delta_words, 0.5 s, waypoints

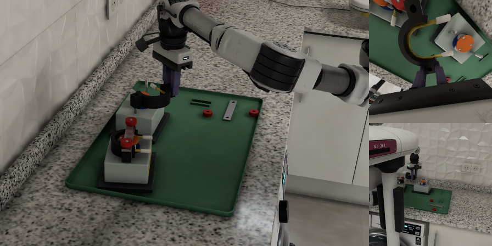R 0 698 1448, 0 100 0, -61 0 80, 22. Base. Camera 1762, 2 48 88, 100 -5 0

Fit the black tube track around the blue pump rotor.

R left 63 down 2 away 116 ccw 36 close 22
